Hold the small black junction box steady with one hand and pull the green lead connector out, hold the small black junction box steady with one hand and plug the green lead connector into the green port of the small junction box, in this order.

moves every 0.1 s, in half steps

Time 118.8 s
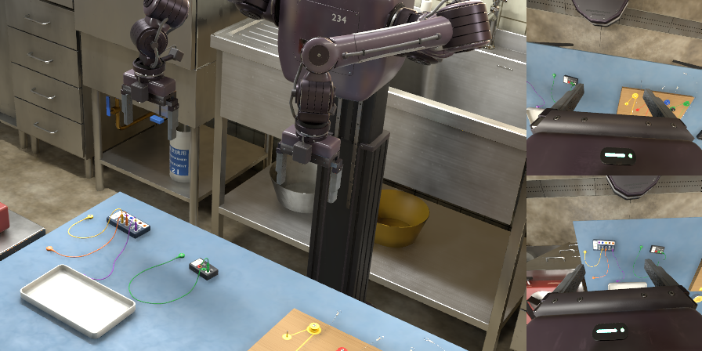C530 R450727683500600500586500448110e446641756 L535734637500600500586500448110e606645654

R501498502500500500460 L501498502500500500460
R504504500497496499460 L497504502498504501460
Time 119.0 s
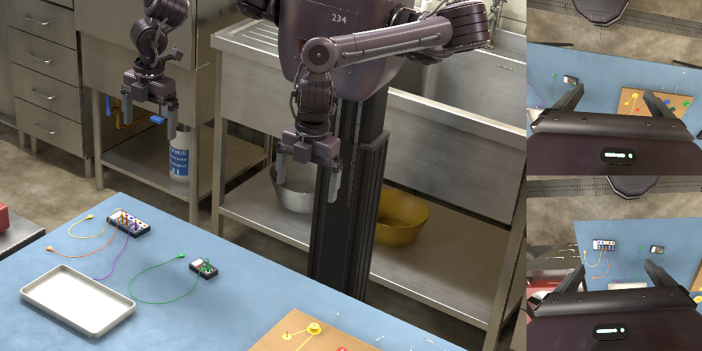C530 R450727682500600500586500449110e446641756 L535734637500600500585500448110e606645654

R508514495494490499460 L489510502498508504460
R515530483488478500500 L476522503497516507500
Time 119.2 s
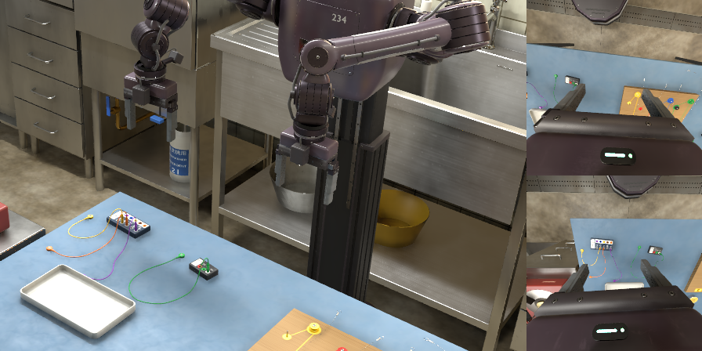C530 R451730681500600497588498453089e446642756 L533736637498600499583501444097e605646654

R524548471482464497460 L459536502495528510460
R530560465479456497472e477546498 L451544501491534513460
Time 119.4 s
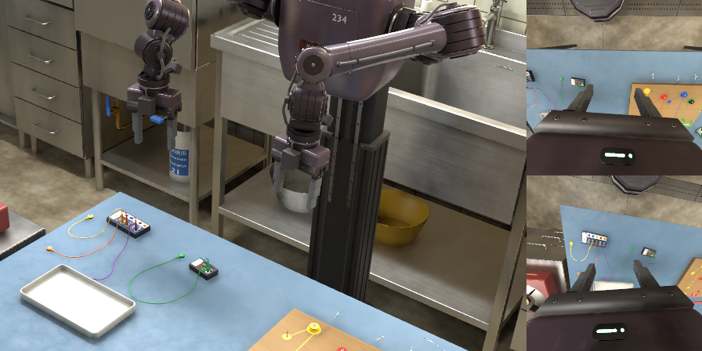C530 R454736677503599490595494468070e444645756 L528740637494600497576503434069e603648653

R529560463476454496500e477550498 L449546502491534513460
R529560463475454497500 L448546504492534514463
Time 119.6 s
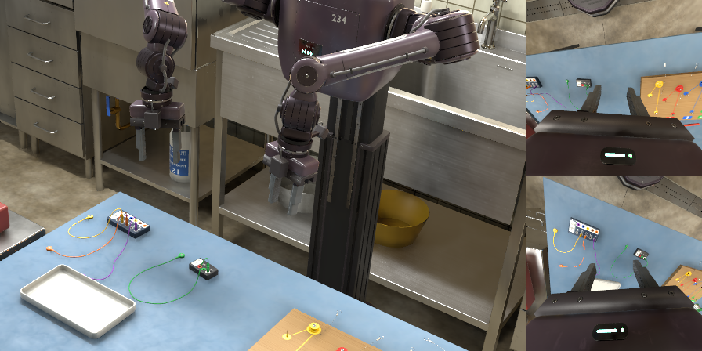C530 R456743673506598482599491486060e442650756 L522746637489599495566504425040e600650652

R532558465475454497500 L448544504492534514500
R535558466476454496500e483554492 L450542503492534514500
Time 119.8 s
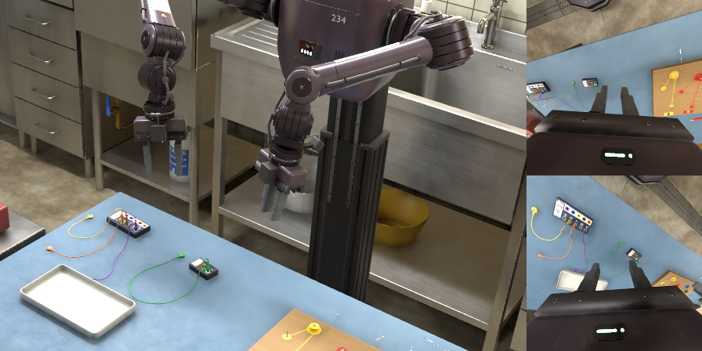C530 R460750669511596475599489505053e440654756 L516751638483598495555505417024e598653651

R532558465476454496500 L450544503492536514500
R530560465476454496500 L449546502491536513500e465524496
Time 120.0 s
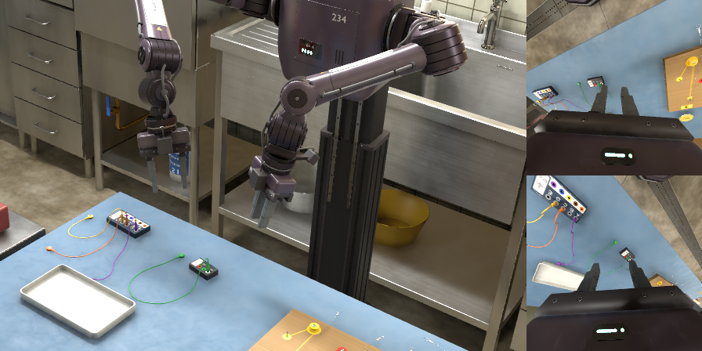C530 R463756665518593469597489523053e438660755 L510756638477597495543505410024e595656650

R531560463475454497500 L450544503491534513500
R533560467475454497500 L450542503492534514500
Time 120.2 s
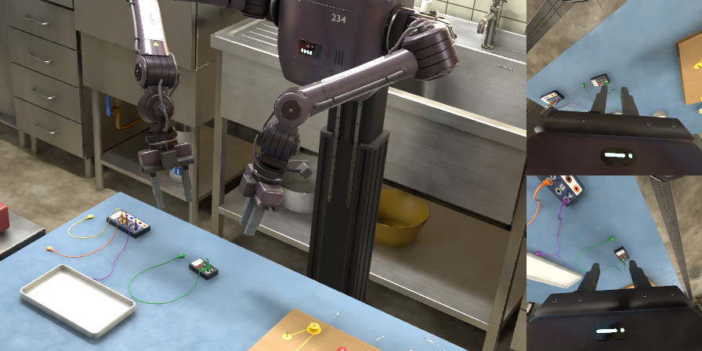C530 R467763660525590464591491541053e438665753 L504761638472596495530504405024e591658650

R533558467476454496500e503552472 L451544505492534514500
R533554470477458498500e507554470 L454542506492532514500
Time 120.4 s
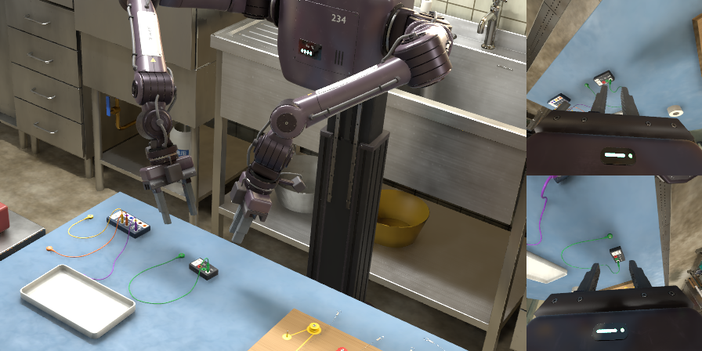C530 R470770657533586462582494557053e438670750 L498766638467594497517503402024e588662650

R528548473480464498500e508550471 L460536504493528512500
R523534481485472498500e512538474 L469526503495522508500
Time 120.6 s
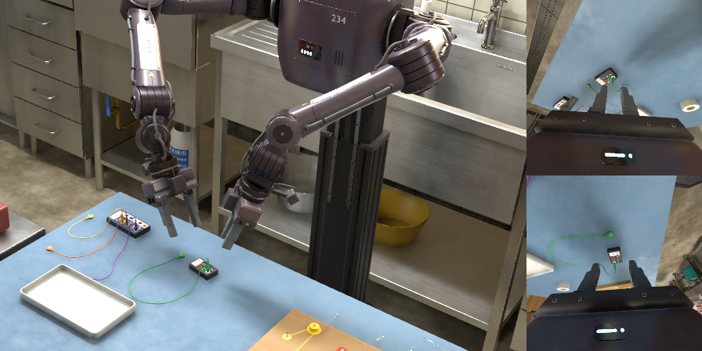C530 R473775654538584461574498567053e439676748 L494770639463593498507501400024e585665650

R514522489490482499500e510524479 L481516503497514507500
R508510495494490499500e508510483 L492506503499506506500e498520497
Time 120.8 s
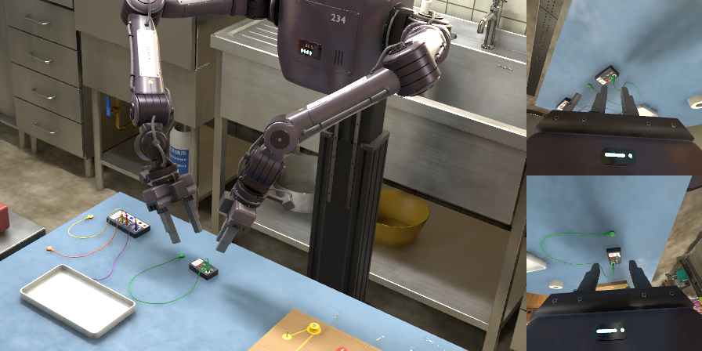C530 R474777652541582460570500571053e440678746 L492772639461592499502500400024e583667650

R507504500497496499500e505506490 L501502502e502522496
L503500501500500500500e499516498
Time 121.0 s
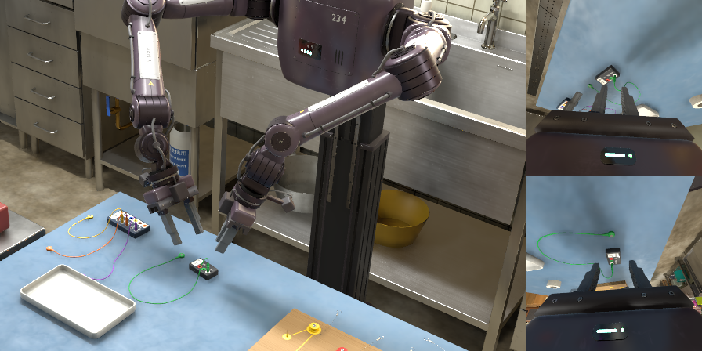C530 R475778652542582460569500572053e440678745 L492772639461592499502500400024e584669649

hold
hold
hold
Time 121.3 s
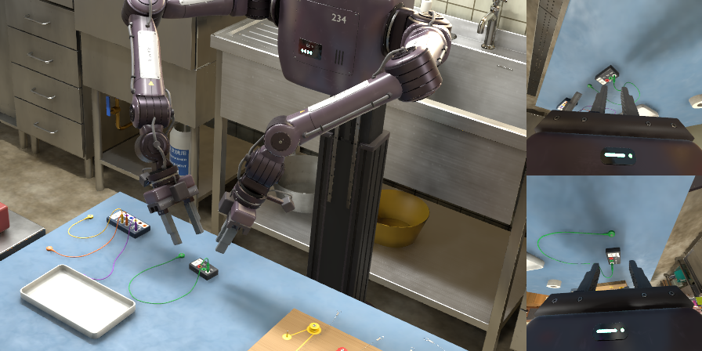C530 R474778652541582460569500572053e440678745 L492772639461592499502500400024e584669649

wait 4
R504496502 L504498502
L505496504
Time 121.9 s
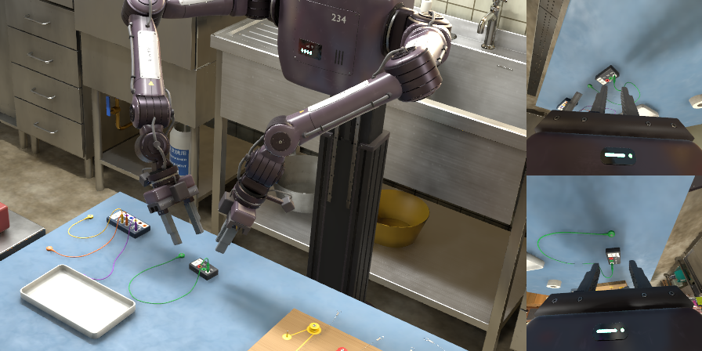C530 R475777652541582460569500572053e440678745 L492772639461592499502500400024e584669649

L504496502
hold
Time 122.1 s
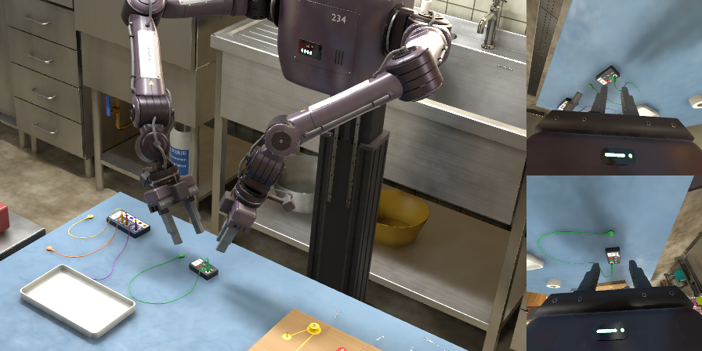C530 R475777652541582460569500572053e440678745 L492772639461592499502500400024e585669649

hold
R505510497 L496512500
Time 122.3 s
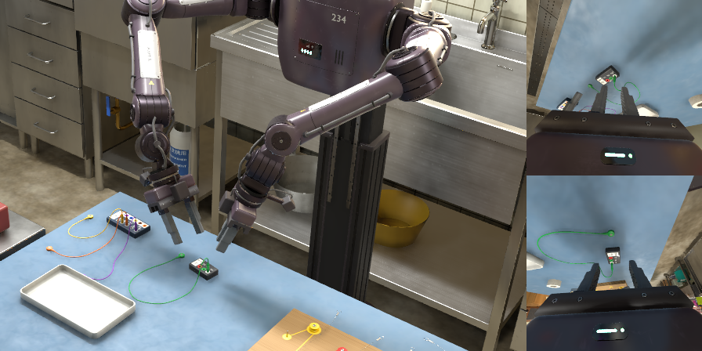C530 R475777652541582460569500572053e440678745 L492772639461592499502500400024e585669649

R511524491 L488526500
R517538482 L483542499
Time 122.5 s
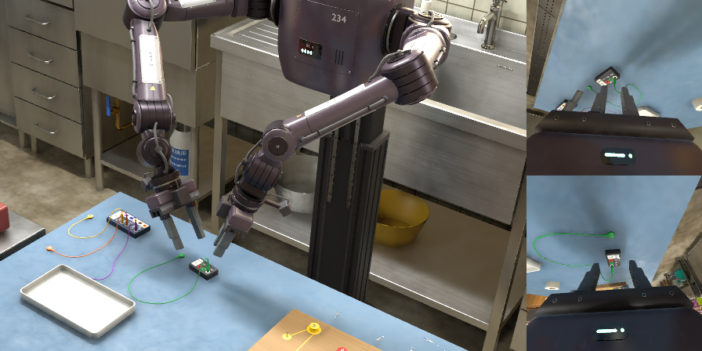C530 R476781651541582460569500572053e441680743 L490776639461592499502500400024e582672649

R522546479 L478550500
R523542481 L481548500
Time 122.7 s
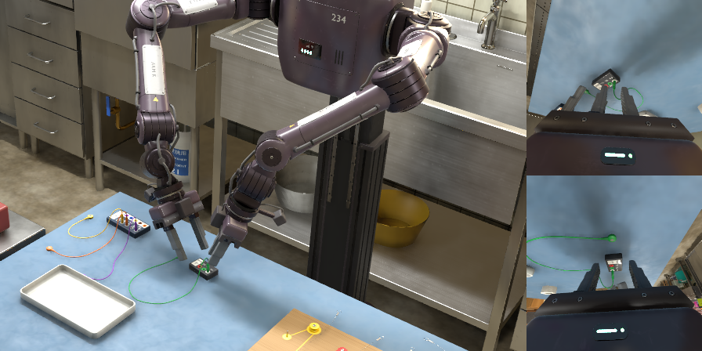C530 R478787648542582460569500572053e443684740 L487782639461592500502500400024e579676650

R519532485 L487536501
R514518491500500500500 L492522503
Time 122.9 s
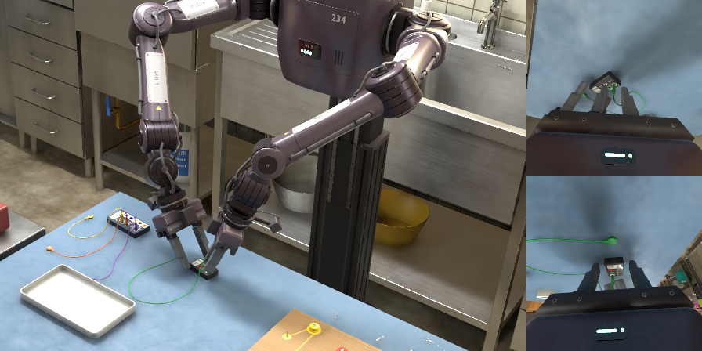C530 R480790646542582460569500572053e445687737 L486786639461592500502500400024e576679651

R510510496 L497512502
hold
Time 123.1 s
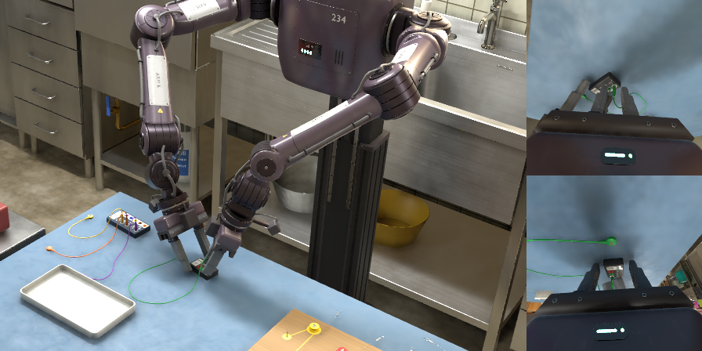C530 R481791646542582461569500572053e446688736 L485787639461592499502500400024e575681652

hold
R501498502500500500460 L503498501500500500476
R501498502500500500460
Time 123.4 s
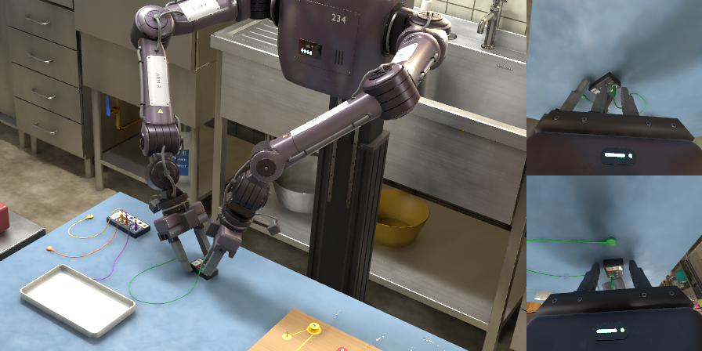C530 R481791646542582461569500572053e446688736 L485787638461592499502500400024e575681652

R501498502500500500460
hold
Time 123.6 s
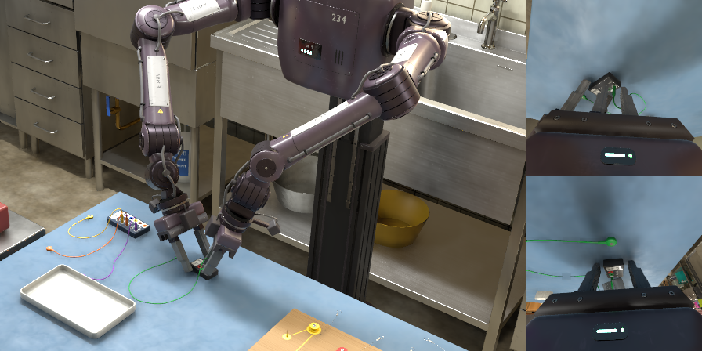C530 R481791646542582461569500572051e446688736 L485787638461592499502500400022e575681652

R501498502501500502460
R501498502501500502463
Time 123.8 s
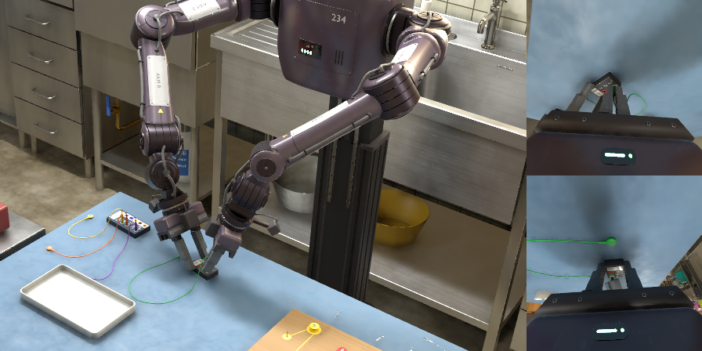C530 R481791646541582461569500572034e446688736 L485787638461592499502500400004e575681652

hold
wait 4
R501504502
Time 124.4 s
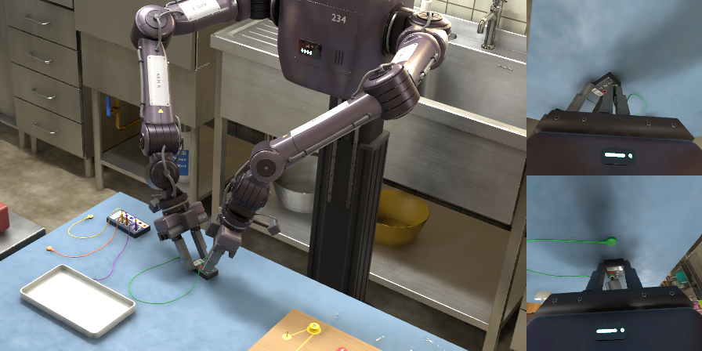C530 R481791646541582461569500572034e447688736 L485787638461592499502500400004e575681652

R501510502 L501494502
R502510503 L502486503
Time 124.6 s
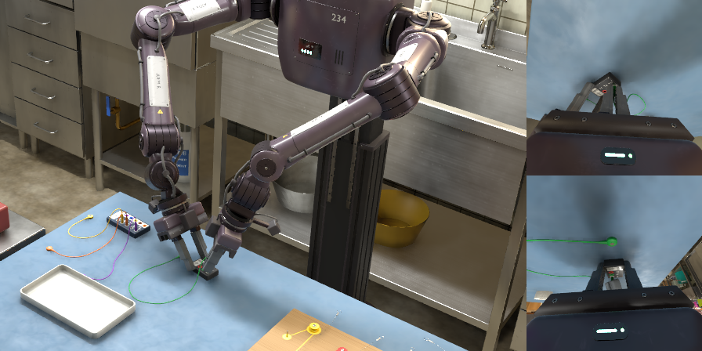C530 R481791646542581460569500573034e447689736 L485787638461592499502500400004e575681652

L502478503e494482499
L499470503e497480502
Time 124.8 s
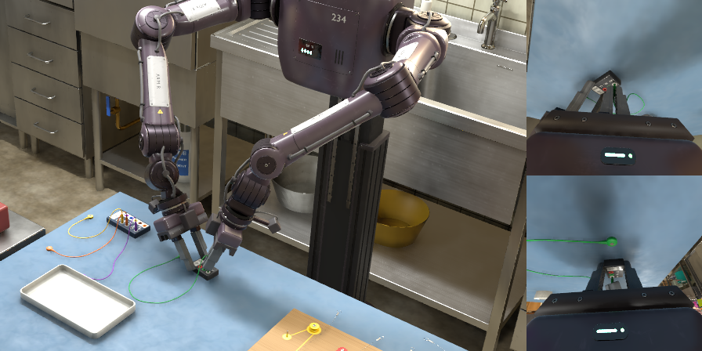C530 R481791646542582461569500573034e447689736 L485785638461592499502500400004e575679652

L499472506
L494482506
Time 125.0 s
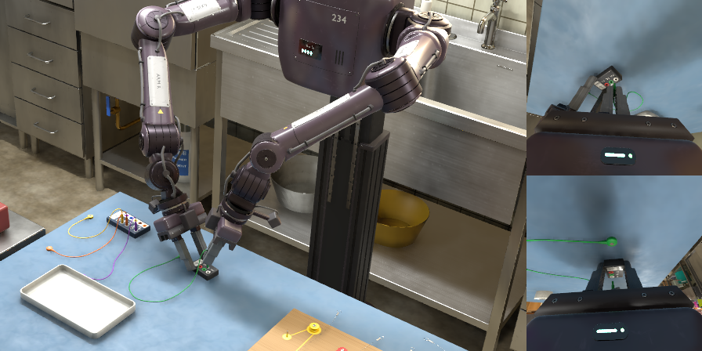C530 R481791646542582460569500572034e447689736 L485782639461592499502500400004e576677651

L490494511
L490506511
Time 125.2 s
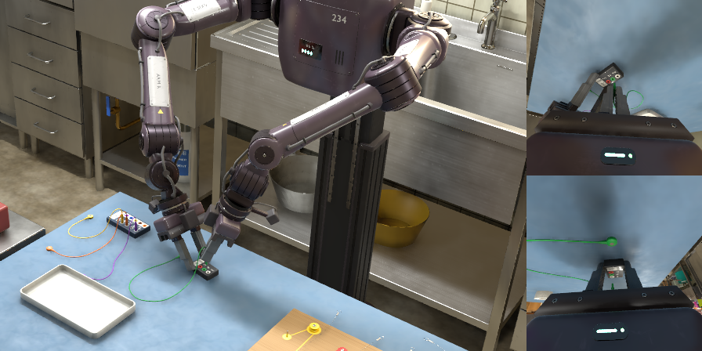C530 R481791646542582460569500572034e447689736 L484781640461592499502500400004e575677652

L494514506
L499514503
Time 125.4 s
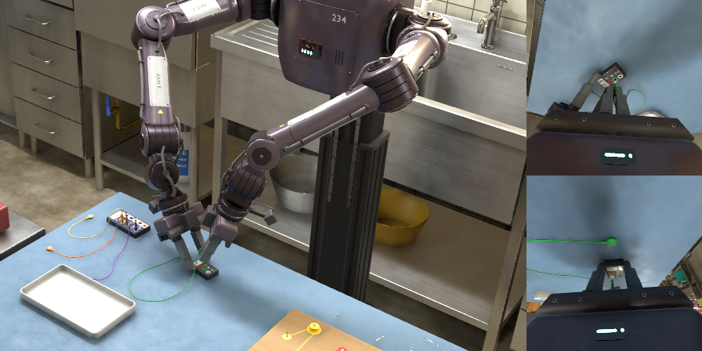C530 R481791646542582460569500572034e447689736 L483783641461592499502500400004e574678652

L501510502
L503506501
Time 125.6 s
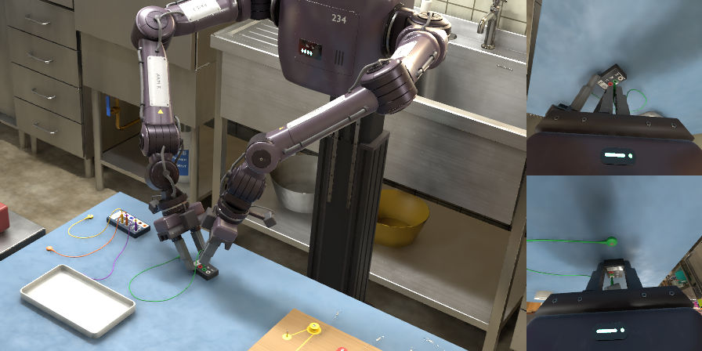C530 R481791646542582460569500572034e447689736 L483784641461592499502500400004e573679652

hold
hold
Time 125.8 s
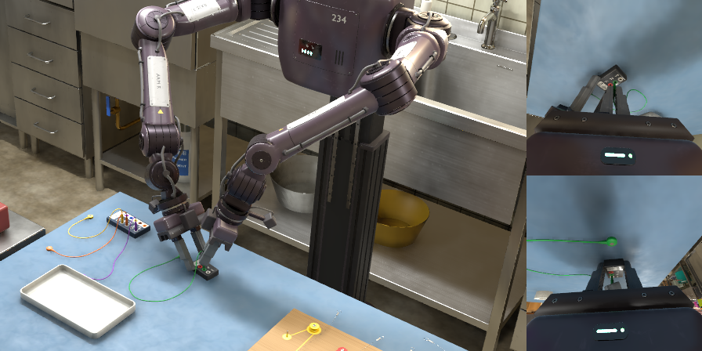C530 R481791646542582460569500572034e447689736 L483784641461592499502500400004e573679652

hold
L502500499
L502502499
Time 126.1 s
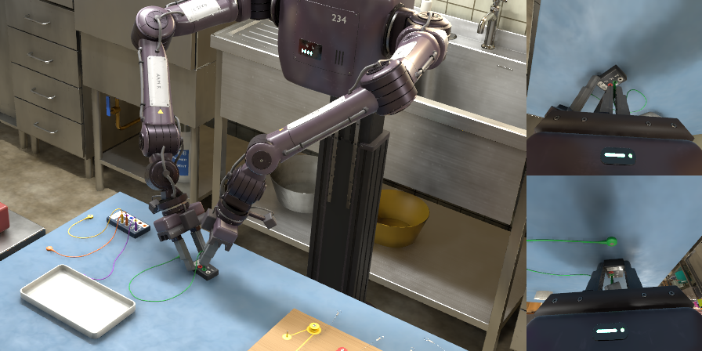C530 R481791646542582460569500572034e447689736 L483784641461592499502500400004e573679652

L500504500
L500506500
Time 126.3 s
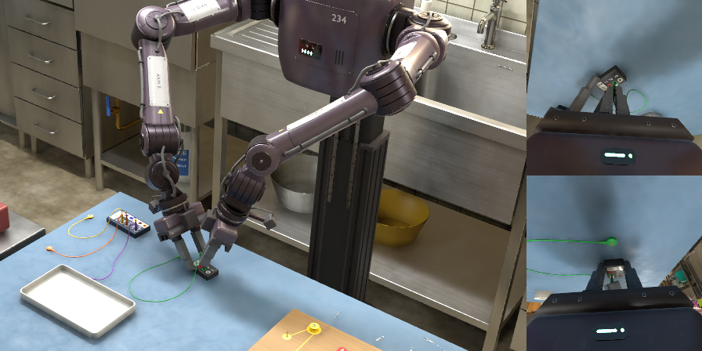C530 R481791646542582460569500572034e447689736 L483785641461592499502500400004e573680652

L503508501
L503514501
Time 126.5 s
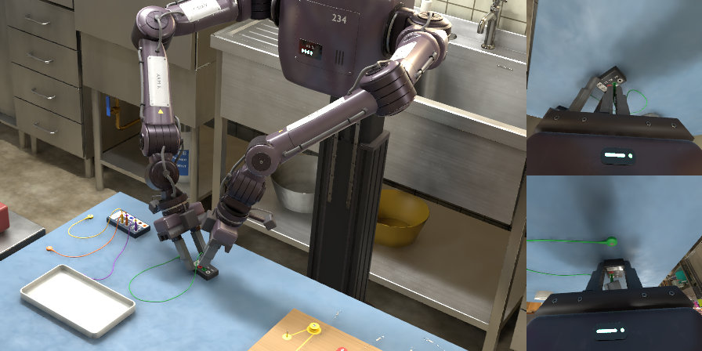C530 R481791646542582460569500572034e447689736 L483786641461592499502500400004e573680652

R502510503501500502500 L501518502
L501518502
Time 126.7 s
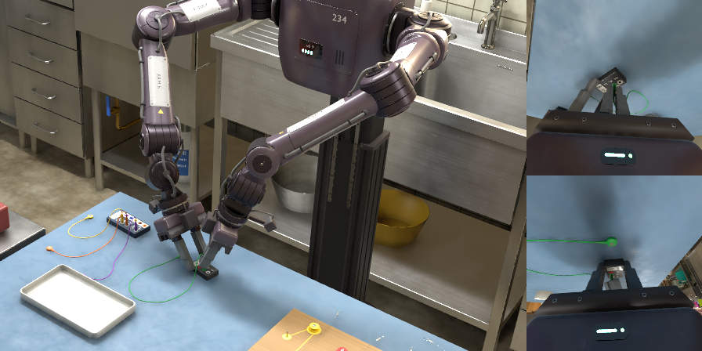C530 R481791646542582460569500572034e447689736 L483786641461592499502500400004e573681652

L501518502
L501516502
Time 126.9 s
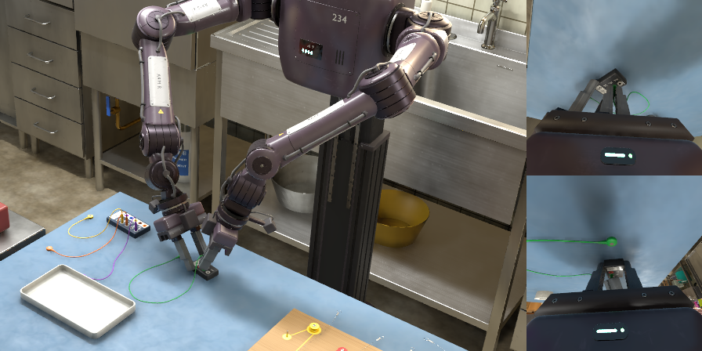C530 R481791646542582460569499572034e447689736 L483787641461592499502500400004e573682653

hold
hold
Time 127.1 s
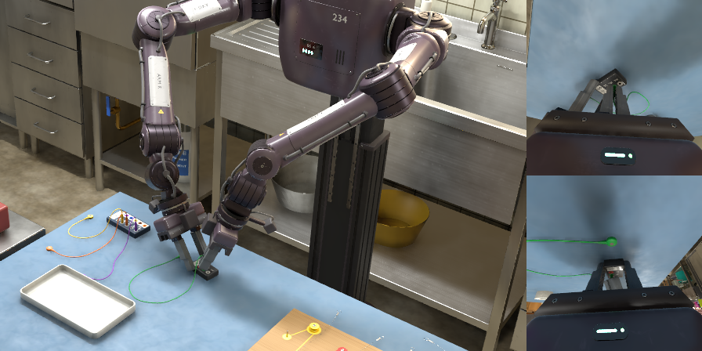C530 R481791646542582460569500572034e447689736 L483787641460592499502500400004e573682653

L501510502
L501504502499500498500
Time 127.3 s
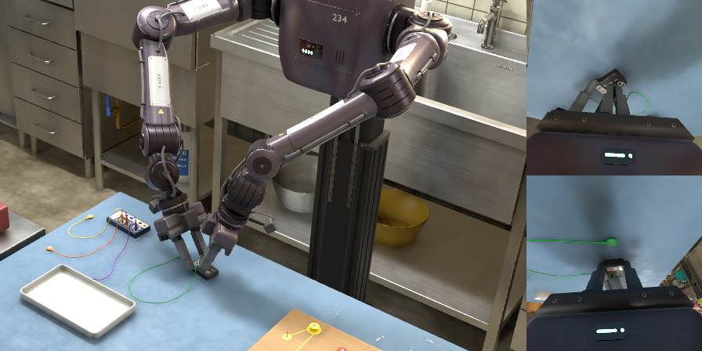C530 R481791646542582460569499572034e447689736 L483787641461592499502500400004e573682653

L501500502
L501498502
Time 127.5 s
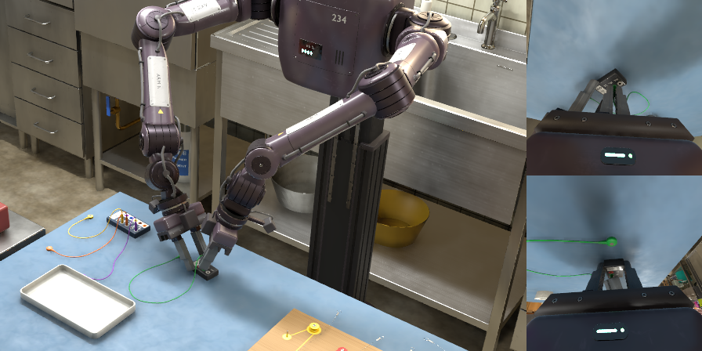C530 R481791646542582460569499572034e447689736 L483787641461592499502500400004e573681653

R500510504 L501496502
hold
hold
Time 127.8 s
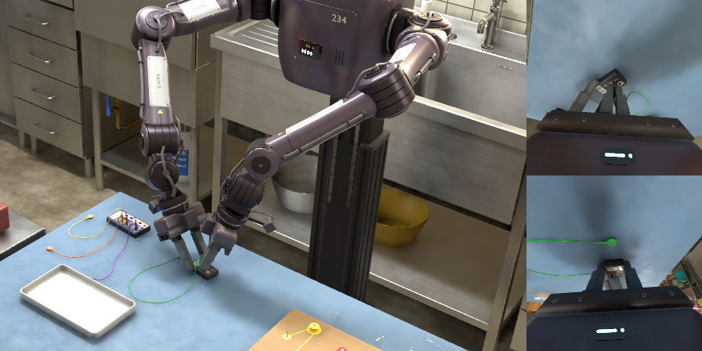C530 R481791646542582460569500572034e446689736 L483787641461592499502500400004e573681653

R500504504 L501498502500500500515
R500500504501500502520
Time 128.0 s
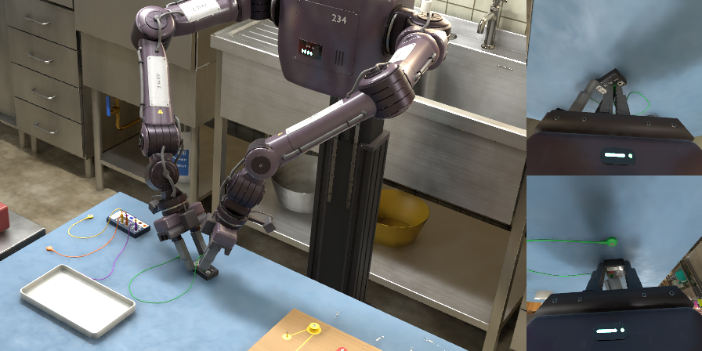C530 R481791646542582460569500572034e446689736 L483787641461592499502500400004e573681653

L503500501
R502500503
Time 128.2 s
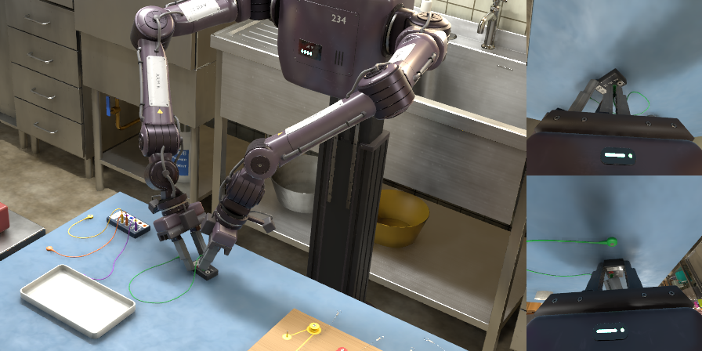C530 R480791646542582461569499572041e446689736 L483787641461592499502500400005e573681653

hold
hold
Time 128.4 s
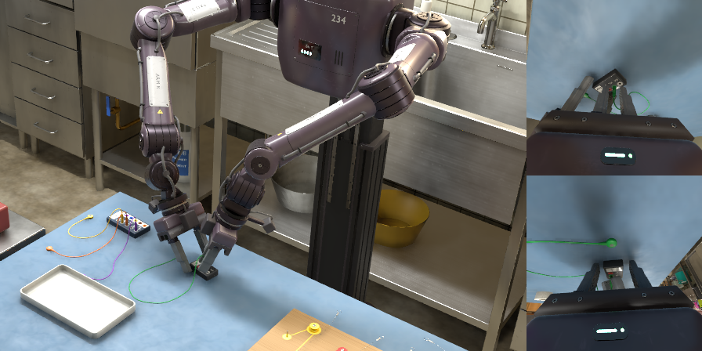C530 R481791646542582461569500572054e446689736 L483787640461592499502500400019e573681653

hold
R501496502 L503498501
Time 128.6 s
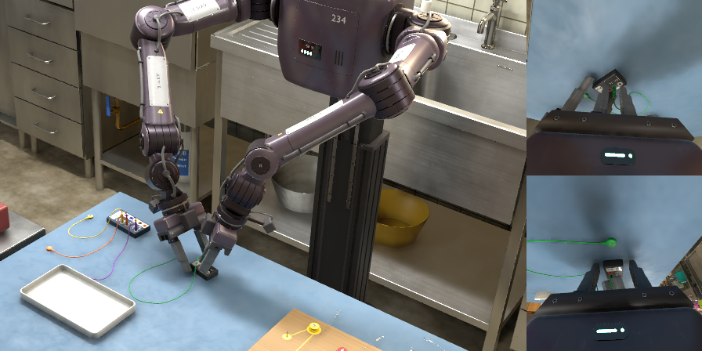C530 R481791646542582461569500572054e446689736 L483787640461592499502500400019e573681653

R498490504 L506490501
R494482509 L508480502
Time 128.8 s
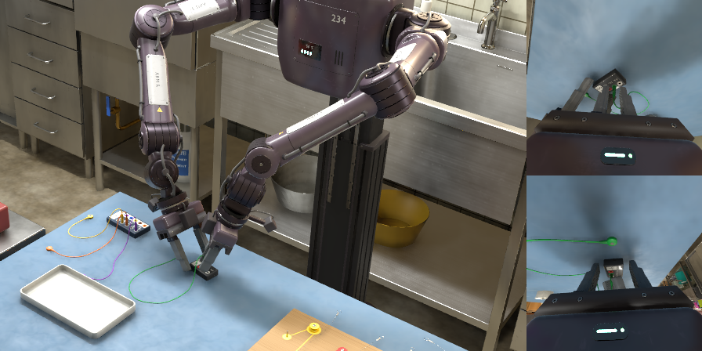C530 R480790646542582461569500572054e446688737 L483786640461592499502500400019e573681652

R487468517e489478512 L515464502e510474494
R480454525e482466521 L524448504e524462489
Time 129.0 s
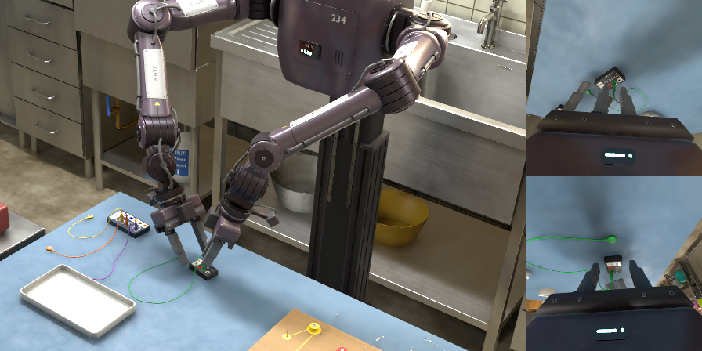C530 R479787648542582461569500572054e444685739 L485783640461592499502500400019e575678652

R472442530e479462530 L530434502e534458490
R469438534e479460537 L533428503e535456492
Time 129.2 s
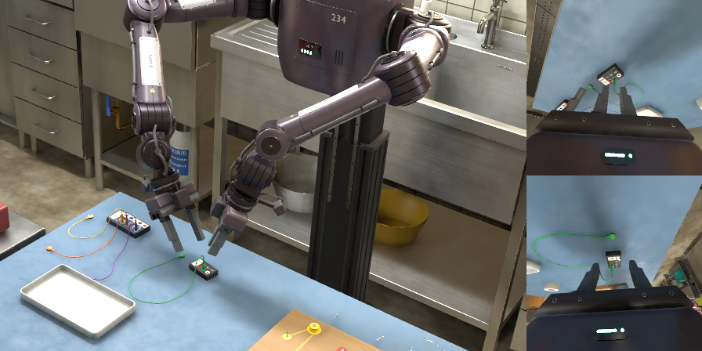C530 R474779652541582460569500572054e441681743 L488774641461592498502499400019e580672650

R468434532 L533424503e539456494
R470438531 L533430503e537458498
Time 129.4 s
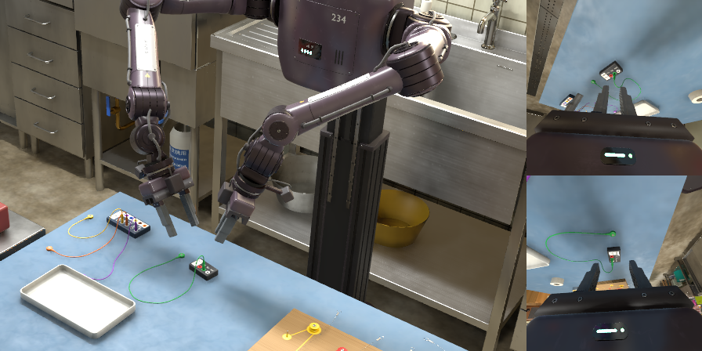C530 R471772655541582460569500572054e439676748 L492766641461592498502499400019e585667649

R479452523 L524448501
R488470515 L514468500
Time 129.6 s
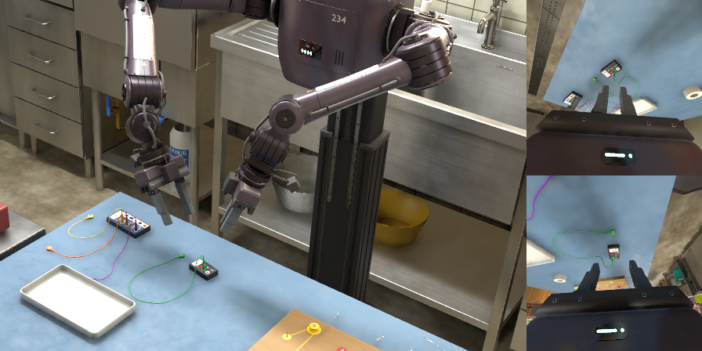C530 R469767657541582460569500572054e437673752 L494761641461592498502499400019e589663649

R494486506 L506484501
hold
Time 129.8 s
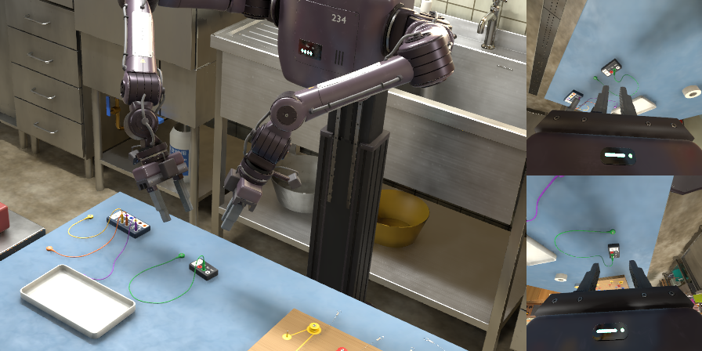C530 R468767658542582461569500572054e437672753 L494759641461592499502499400019e589662649

L503500501
R504498502
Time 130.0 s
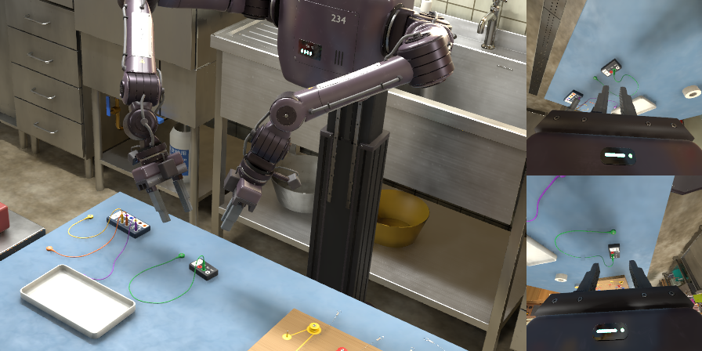C530 R468767658542582461569500572054e437672753 L494760641461592499502500400019e589662649

hold
hold
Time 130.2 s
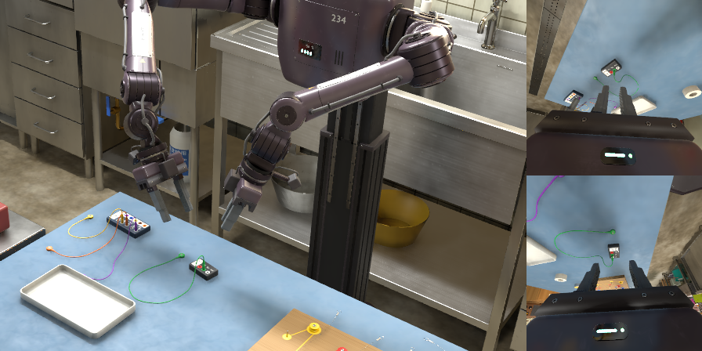C530 R468767658542582461569500572054e437672753 L494760641461592499502500400019e589662649

hold
hold
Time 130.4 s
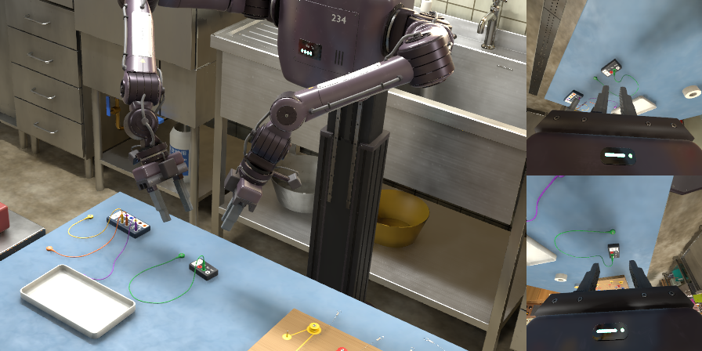C530 R468767658542582461569500572054e437672754 L494760641461592499502500400019e589662649

hold
hold
